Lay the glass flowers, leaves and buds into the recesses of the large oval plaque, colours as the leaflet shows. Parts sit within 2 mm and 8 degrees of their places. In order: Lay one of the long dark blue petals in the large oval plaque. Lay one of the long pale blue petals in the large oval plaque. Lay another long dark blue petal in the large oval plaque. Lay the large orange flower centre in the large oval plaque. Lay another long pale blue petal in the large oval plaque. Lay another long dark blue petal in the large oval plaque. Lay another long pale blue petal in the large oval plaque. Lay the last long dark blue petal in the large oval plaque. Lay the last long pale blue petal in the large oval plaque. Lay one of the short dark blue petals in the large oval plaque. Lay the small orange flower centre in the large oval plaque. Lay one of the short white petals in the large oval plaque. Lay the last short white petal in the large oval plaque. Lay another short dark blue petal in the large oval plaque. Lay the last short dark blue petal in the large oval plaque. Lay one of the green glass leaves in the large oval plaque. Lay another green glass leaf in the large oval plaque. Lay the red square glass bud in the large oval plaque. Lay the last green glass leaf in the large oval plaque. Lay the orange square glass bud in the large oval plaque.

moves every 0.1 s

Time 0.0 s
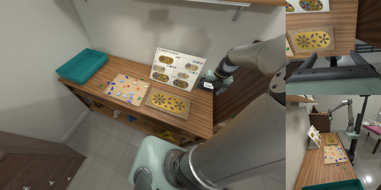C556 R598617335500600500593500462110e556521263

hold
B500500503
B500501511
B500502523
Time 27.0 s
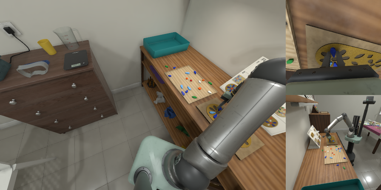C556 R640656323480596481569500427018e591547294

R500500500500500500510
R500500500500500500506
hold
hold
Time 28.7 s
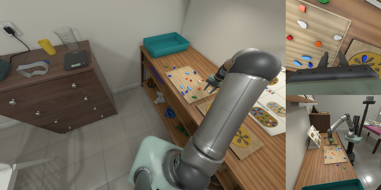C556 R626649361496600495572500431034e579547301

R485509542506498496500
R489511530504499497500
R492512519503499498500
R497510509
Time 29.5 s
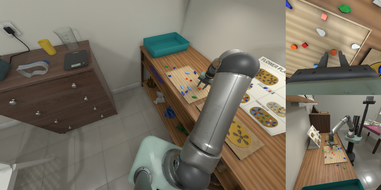C556 R622655373500600500574500433034e576552308

hold
R500501500
R500505500500498500500
R500510500500496500496
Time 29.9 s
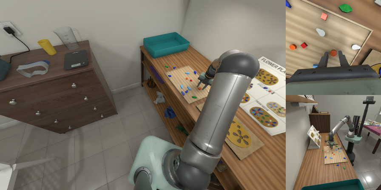C556 R622657373500600500575500434031e577553308

R500508500
R500502500500499500496
hold
R500500500500500500496
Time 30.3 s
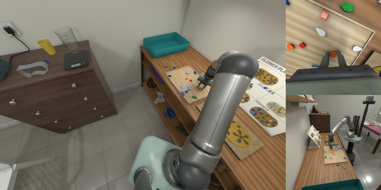C556 R622658373500600500576500436023e577553309

hold
R500500500500500500496
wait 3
R500494500
R500487498
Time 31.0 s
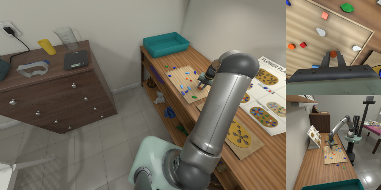C556 R622657373500600500576500435023e577553308

R502484491500501500500
R504485483500503500500
R507487469500505500500
R510488456500506500500
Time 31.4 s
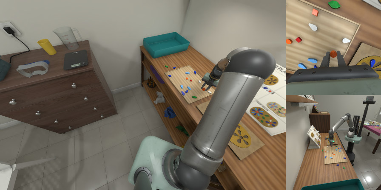C556 R624650362500600500573500431023e576546302

R512491448500507500500
R513494445499508500500
R513497443499508501500
R512500444500508501500e499485476
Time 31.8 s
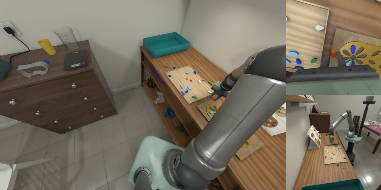C556 R630648337500600500564500423023e576537289

R512503447500508500500
R510506453499507500500
R508510464499505500500
R505512477
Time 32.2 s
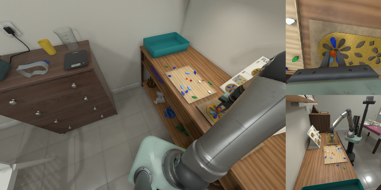C556 R634651319500600500557500418023e577533282

R503510489500501500500
R501508497
R500505500
R500503501
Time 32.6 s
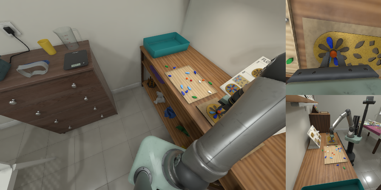C556 R634654317500600500556500417023e578533282

hold
hold
hold
R500502500
R500505500
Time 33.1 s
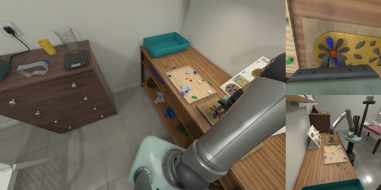C556 R634655318500600500556500417023e579534283

R500506500
R500506500
hold
hold
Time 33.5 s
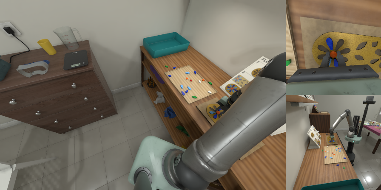C556 R634657318500600500556500417023e580535284

R500500500500500500510
R500500500500500500506
hold
hold
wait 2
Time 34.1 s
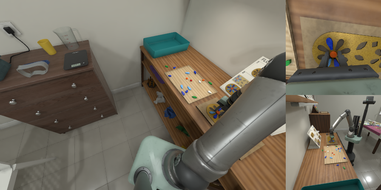C556 R634657318500600500556500417029e580535284

R500494500
R499488501
R495485506500497500500
R489485513500493500500
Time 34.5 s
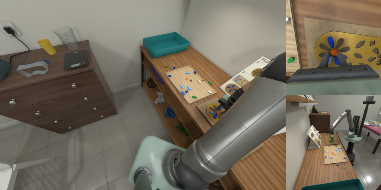C556 R633653319500600500558500418029e577533282

R480486525500487500500
R473488534500482500500
R468491541500479500500
R466494543500478500500
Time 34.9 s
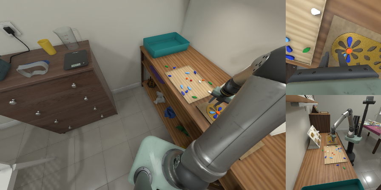C556 R622647333500600500577500436029e572532283

R465497544500477500500
R465499544500477500500
R465501544500477500500
R465502544500477500500
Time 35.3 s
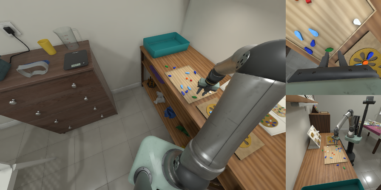C556 R607647352500600500594500466029e568534290

R465504544500477500500
R465506543500477500500
R468509540500479500500
R472511535501482500500
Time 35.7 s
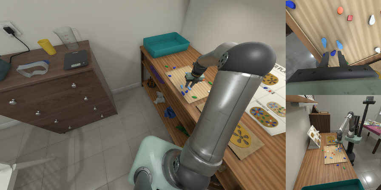C556 R593649369500600499600500497029e566541300

R480513526501487500500
R488514515500492500500
R495511507
R499506502
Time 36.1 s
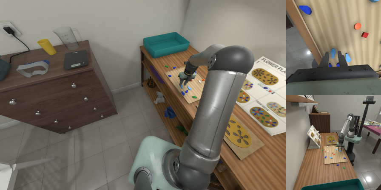C556 R585655379500600499599500514029e565546306

R500502500501500500500
hold
hold
hold
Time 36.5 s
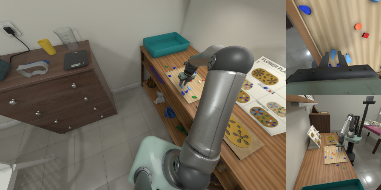C556 R585655379500600500599500514029e565546306

R500505500
R500510499500499500496
R500508499
hold
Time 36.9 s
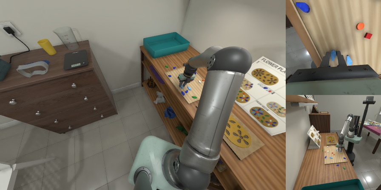C556 R585658379500600500599500515025e566547307

R500500500500500500496
hold
R500500500500500500496
hold
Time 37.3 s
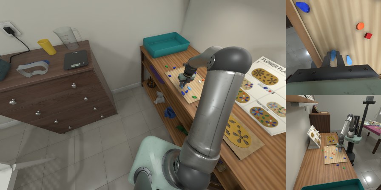C556 R585658379500600500599500515018e566547307

R500500500500500500496
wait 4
R500494501
R501487500
R506484494
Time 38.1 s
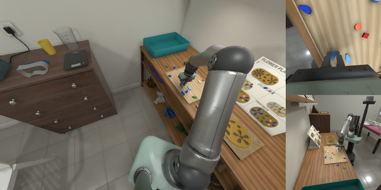C556 R585655379500600500599500515018e565546306

R513484486
R523485476
R532486467
R537490461500499500500
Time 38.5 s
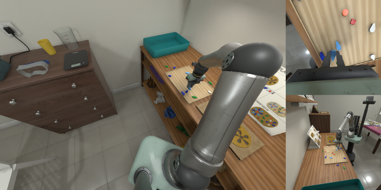C556 R597648367500600501599499516018e569540298

R539493459
R541496458
R541498458
R541500458499499500500
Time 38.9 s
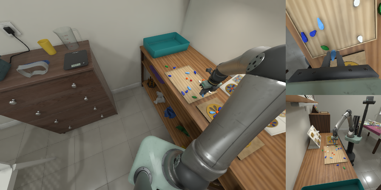C556 R615647348500600500599500516018e575535287

R540501458
R538505460
R534508465
R525512474
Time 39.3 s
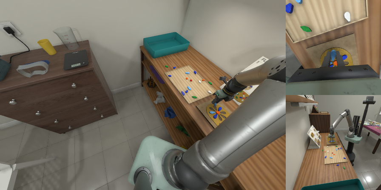C556 R631649331500600500599500517018e582534280

R516514483500499500500
R508512492
R503508498
R500504500
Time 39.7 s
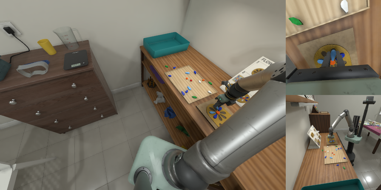C556 R634654328500600500598500518018e585535280

R500502500
R500501500
hold
hold
R500503500
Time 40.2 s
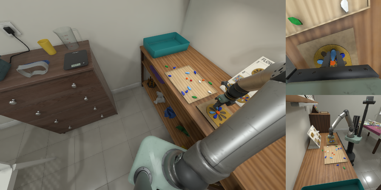C556 R634654328500600500598500518018e586536281

R499505500500501500500
R499506500
R500506500
hold
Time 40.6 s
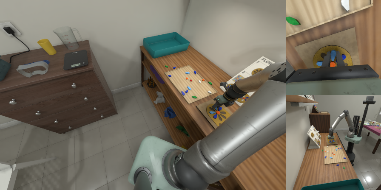C556 R634657328500600500599500517018e586537282

hold
R500501500500500500510
R500501500500500500506
hold
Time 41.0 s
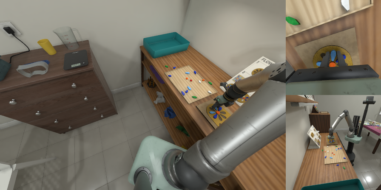C556 R634657328500600500599500517024e587537282

hold
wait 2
R500494500
R500487502500500500505
R499484509501501500500
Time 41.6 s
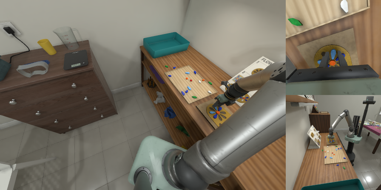C556 R634653329500600500599500517029e586536281

R498484519502501500500
R497485533503502501500
R495488546504503501500
R494492554505504501500e498512523
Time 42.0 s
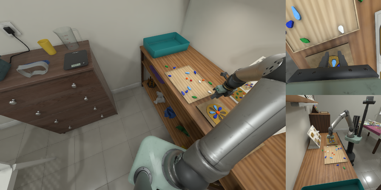C556 R632647345499600505599500513029e584537284

R494493557505505501500e499515525
R495495559506505500500
R496497560506504500500
R496498560506504500500
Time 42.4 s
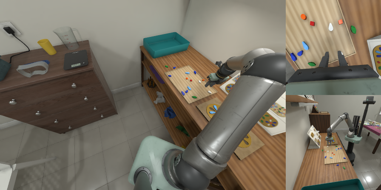C556 R630645372499599514600500506029e585545296

R496500560506504500500
R496501559506504500500
R497503559506505500500
R498505559507505500500
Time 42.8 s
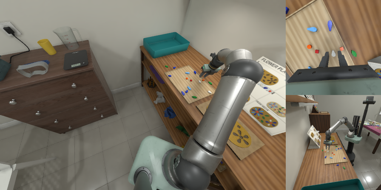C556 R628646398500598522600500499029e586559309

R498506559507504499500
R499509555506504499500
R499512549505504500500
R500514535504503500500
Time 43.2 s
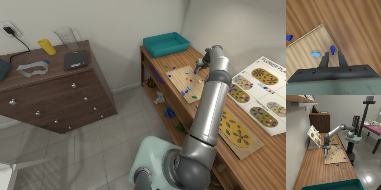C556 R627650421502596529600500493029e587582322

R500515521
R501511510502501499500
R501507503
R501501500
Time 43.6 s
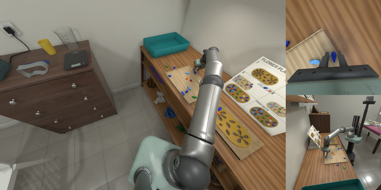C556 R627654425503595531600500492029e587592325

R501501500
hold
hold
R500505499500499500500
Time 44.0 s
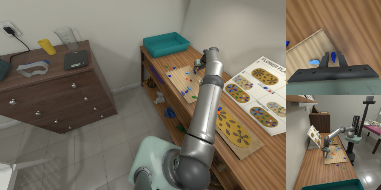C556 R628654425503595531600500492029e587592325

R500509498500499500496
R500507499
R500502500500500500496
hold
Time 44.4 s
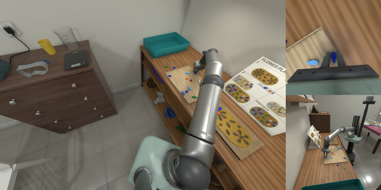C556 R628657424502595531600500493020e587592325

R500500500500500500496
hold
R500500500500500500496
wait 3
R500494500
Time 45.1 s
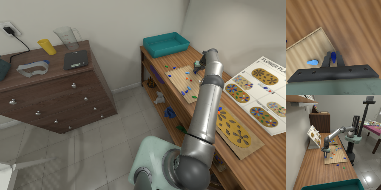C556 R628657424502595531600500493018e587592325

R500487499500499500500
R500483491500497500500
R500483481500495500500
R499483468500492500500
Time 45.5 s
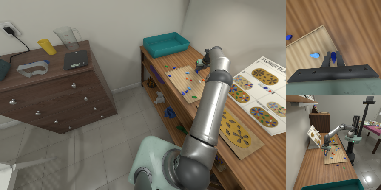C556 R628651420501595531600499497018e587581321

R498486456500488501500
R497488447499486501500
R497492442499485500500
R497495441499484500500
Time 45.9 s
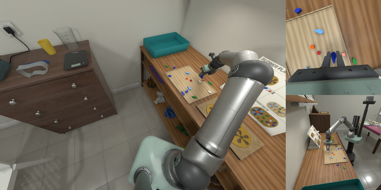C556 R626645395494595531598499520018e589557305

R498496440499484501500
R498497440499485501500
R498498440499485500500
R499500440499485500500
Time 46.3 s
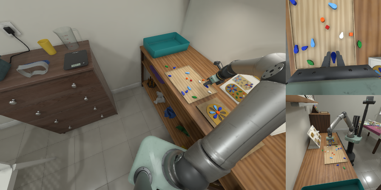C556 R625644368488595528590499543018e592543287

R499502440499485501500e501481466
R499503440500485501500
R500505441500485501500
R501508443499486500500
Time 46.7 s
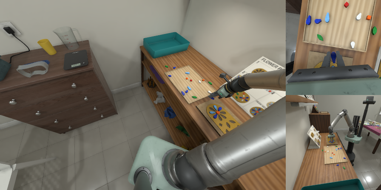C556 R625646342481595525579499562018e592535272

R500510448499487500500
R500512461499490501500
R501515475499494501500
R500513488500497500500
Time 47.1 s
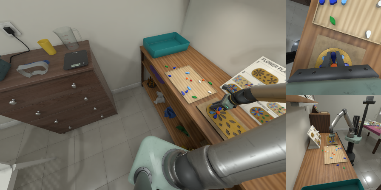C556 R625651327478595522570500571018e594534264

R500509495
R500505499
R501503500
hold
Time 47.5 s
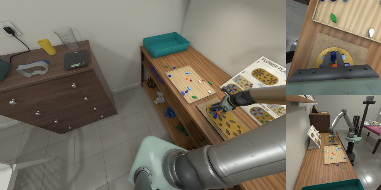C556 R625653326478595522570500572018e595534264

hold
hold
R499503501
R499505501
R500506501
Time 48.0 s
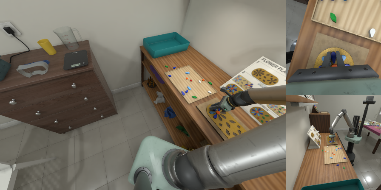C556 R625654326478595522570500572018e596535265

R500505500
R500504500
hold
hold
R500501500500500500510
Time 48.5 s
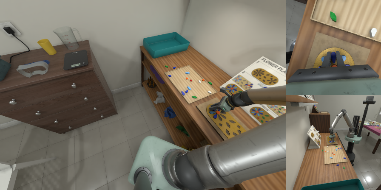C556 R625656327478595522570500572018e597536265

R500501500500500500506
hold
hold
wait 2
R500494500
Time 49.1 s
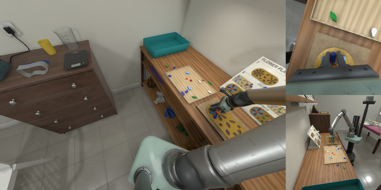C556 R625656326478595522570500572024e597536265

R499489501499500500503
R497487507499500499500
R493488515498502498500
R488490526496504497500
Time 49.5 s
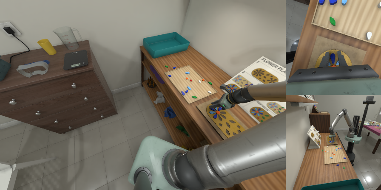C556 R623651330480596520571500571027e593534266

R483492537495505495500
R478495544494506494500
R475497547493507494500
R474501548493507494500
